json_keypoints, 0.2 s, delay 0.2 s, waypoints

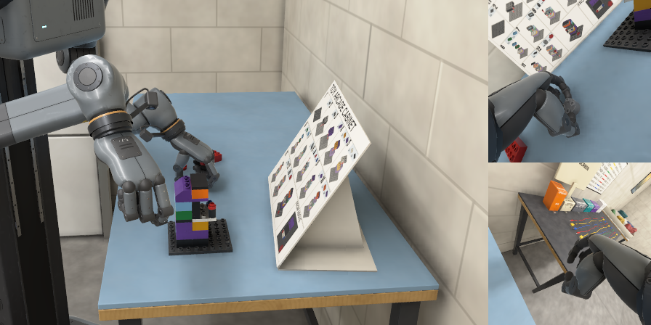R 517 -331 193, 1 1 -100, 86 -52 0, 7, tips 17 29 107, 25 63 109, 6 43 74, -13 40 67. L 345 156 10, 0 2 -100, -97 -26 0, 17, tips 17 -22 108, 26 -67 109, 6 -44 75, -13 -40 67. Base. Camera 954 -977 617, -36 85 -39, 92 40 2
{"right": {"points": [515.8, -332.3, 312.9, 505.1, -323.9, 192.9, 528.7, -338.1, 192.9], "thumb": [17.1, 29.3, 107.4], "index": [25.4, 63.3, 109.0], "middle": [5.6, 43.3, 74.4], "ring": [-13.1, 40.2, 66.6]}, "left": {"points": [345.0, 154.0, 129.5, 327.2, 151.0, 9.4, 362.9, 160.6, 9.6], "thumb": [17.4, -22.3, 107.6], "index": [25.8, -67.3, 108.9], "middle": [5.6, -44.2, 74.7], "ring": [-13.1, -40.2, 66.9]}, "base": [0.0, 0.0, 0.000]}

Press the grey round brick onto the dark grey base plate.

{"right": {"points": [515.7, -332.4, 312.8, 504.8, -323.9, 192.8, 528.9, -338.1, 192.9], "thumb": [17.3, 29.0, 107.0], "index": [25.6, 63.2, 109.0], "middle": [5.6, 43.3, 74.5], "ring": [-13.1, 40.2, 67.2]}, "left": {"points": [344.4, 155.0, 130.0, 335.4, 153.1, 9.9, 354.7, 158.5, 10.1], "thumb": [18.3, -33.1, 104.5], "index": [24.7, -56.1, 104.1], "middle": [5.6, -44.2, 71.7], "ring": [-13.1, -40.2, 63.9]}, "base": [0.1, 0.0, 0.001]}
